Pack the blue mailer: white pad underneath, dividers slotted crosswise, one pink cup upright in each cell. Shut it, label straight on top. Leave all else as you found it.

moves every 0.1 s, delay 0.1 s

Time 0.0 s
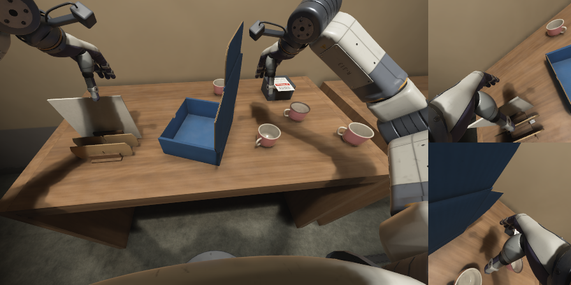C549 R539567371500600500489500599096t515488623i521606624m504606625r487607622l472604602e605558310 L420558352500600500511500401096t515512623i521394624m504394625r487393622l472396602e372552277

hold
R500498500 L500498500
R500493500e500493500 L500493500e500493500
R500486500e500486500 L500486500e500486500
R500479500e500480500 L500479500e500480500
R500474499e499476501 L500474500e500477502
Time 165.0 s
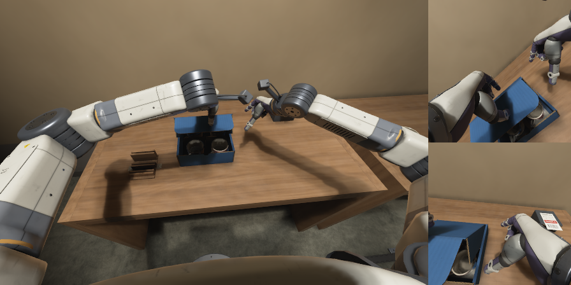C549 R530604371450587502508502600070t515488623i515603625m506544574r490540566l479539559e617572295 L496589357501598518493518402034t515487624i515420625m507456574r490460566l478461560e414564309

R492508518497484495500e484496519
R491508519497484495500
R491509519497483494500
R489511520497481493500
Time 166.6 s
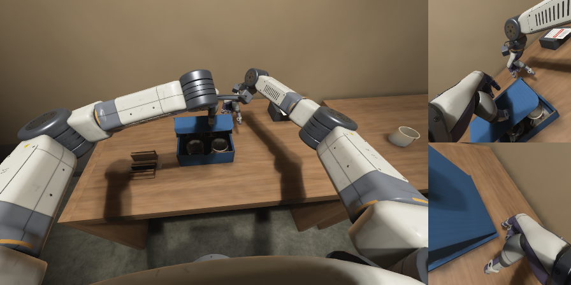C549 R517627396498595469430521568071t515488623i515603624m506544574r490540566l479539559e571573323 L496589357501598518493518402034t515487624i515420625m507456574r490460566l478461560e413564309

R500500500
hold
Ri501502499m500500502
Ri503502499m499502515
Ri506503500m498514536
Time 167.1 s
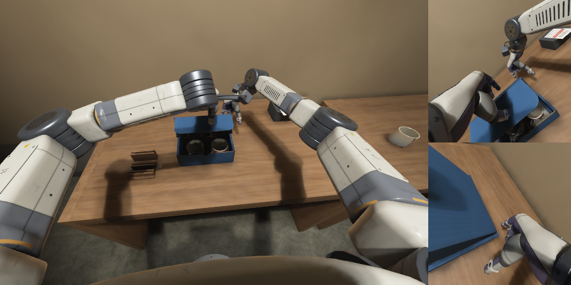C549 R517627396498595469430521568070t515488623i516602625m506543579r490540566l479539559e571573323 L496589357501598518493518402034t515486624i515420625m507456574r490460566l478461560e414564309

Ri507504499m499545545
Rm501557532 Lt499500500
Rm502539513
Rm501522501
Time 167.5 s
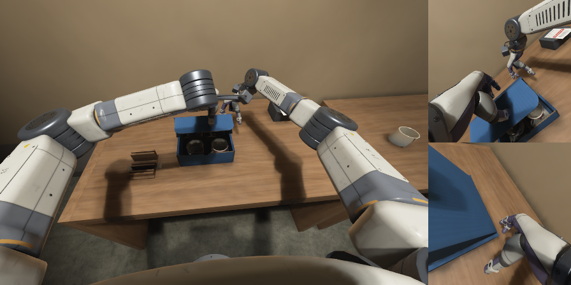C549 R517627396498595469430521568096t515488623i523606624m506597626r490540566l479539559e571573323 L496589357501598518493518402034t515486624i515420625m507456574r490460566l478461560e414564309

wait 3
Lt500501500
hold
R500501499 L500501499
R500503496 L500504498501500500500
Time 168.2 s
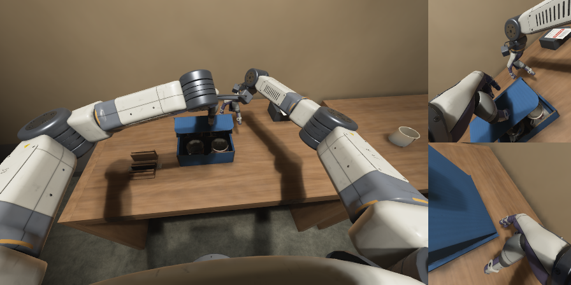C549 R517627396498595469430521568096t515488623i523606624m506606626r490540566l479539559e571573323 L496589357501598518493518402034t515487624i515420625m507456574r490460566l478461560e414564309

R501506493 L500509496504500500500
R501508491 L500514496509500499500
R501507490 L500518496513500499500
R501504492 L499520498513500499500t500501501
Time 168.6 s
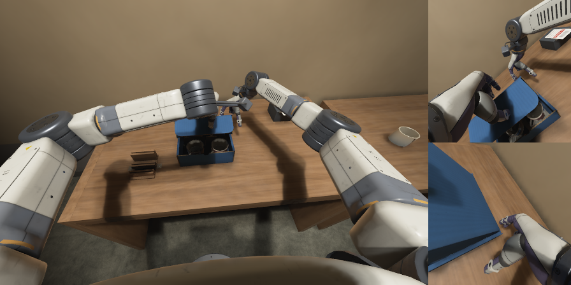C549 R517629393498595469430521568096t515488623i523606624m506606626r490540566l479539559e575575321 L496593356502597526493526404034t515487624i515420625m507456574r490460566l478461560e412568307

R500502494 L499521500511500499500
R500501497 L499522500511500499500
L499523498512500499500t500498500
L499523496512500499500t500497500e496514494
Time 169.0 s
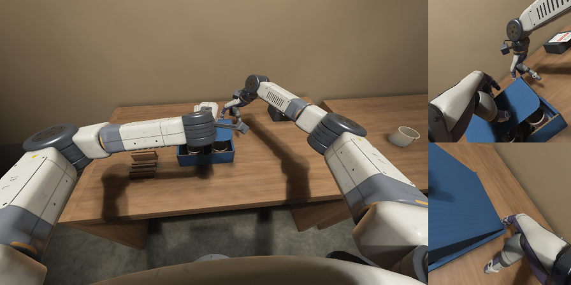C549 R517630391498595469430521568096t515488623i523606624m506606626r490540566l479539559e577576320 L496600356503591541494541409037t515490625i515420625m507456574r490460566l478461560e410575305

L499521496511500499500t500496499e497514494
L500516497508500500500
Ri501499501 L500512499505500500500
L500507500503500500500t500497500
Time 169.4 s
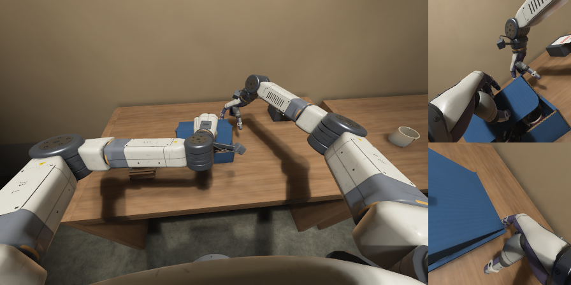C549 R517630391498595469430521568096t515488623i523607624m506606626r490540566l479539559e577576321 L496607354503585552494552415035t515487624i515420625m507456574r490460566l478461560e409580303

hold
R500501500
Ri501499500
hold
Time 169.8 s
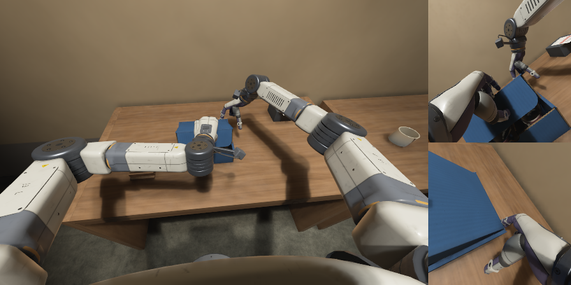C549 R517630391498595469430521568096t515488623i524606624m506606626r490540566l479539559e577576320 L496608354504584554494554416034t515487624i515420625m507456574r490460566l478461560e409580303

hold
Ri501499500
hold
Lt501498501
L499502502501500500500
L499505501502500500500
L500510500504499500500
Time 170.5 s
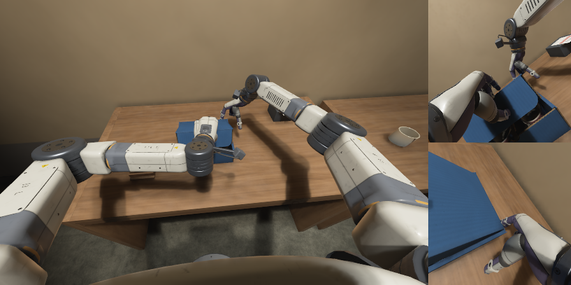C549 R517630391498595469430521568096t515488623i524605624m506606626r490540566l479539559e577576320 L496609354504584554494555416033t515486625i515420625m507456574r490460566l478461560e409581302

L500515498507499499500
Ri501500500 L500517497509500499500
L499519496511500499500e500513494
L499517496510500499500
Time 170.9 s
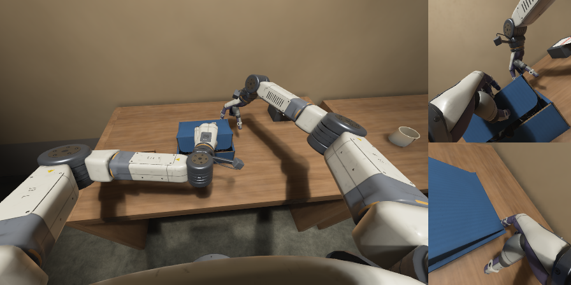C549 R517630391498595469430521568096t515488623i524605624m506606626r490540566l479539559e577576321 L496614352505577563494564423034t515486625i515420625m507456574r490460566l478461560e409586300

Ri501500500 L500513497508499500500t500499499m499500500
L500509498505499500500
L500505500501500500500
Ri501500500 L500502501496500500500
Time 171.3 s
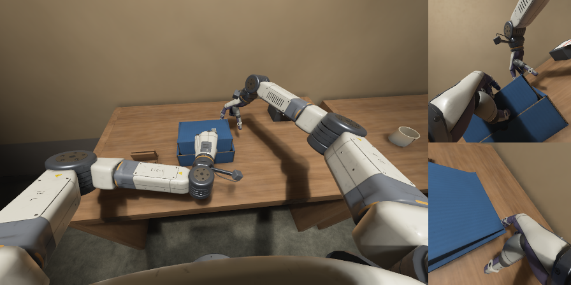C549 R517630391498595469430521568096t515488623i524606624m506606626r490540566l479539559e577576320 L496618351505573568495569427033t515486624i515420625m506456574r490460566l478461560e410589299

L500501501492500501500
L500500500488500501500
L500501499485500501500
L500501499484500501500t500501500e500490505
